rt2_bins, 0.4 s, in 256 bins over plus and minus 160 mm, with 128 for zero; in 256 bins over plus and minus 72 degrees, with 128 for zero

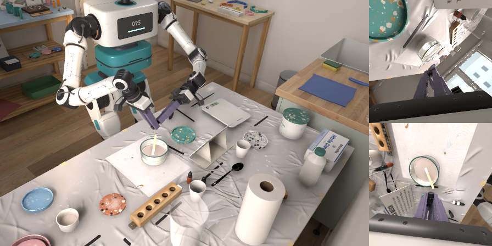R 511 -191 126, 22 42 -88, -97 4 -22, 19. L 510 -158 137, 6 -91 -42, 81 -20 54, 14. Base. Camera 1276 -854 903, -54 60 -60, 70 71 8

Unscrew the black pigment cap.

0 128 128 128 128 128 128 236 128 128 128 138 200 166 255 128 128 128
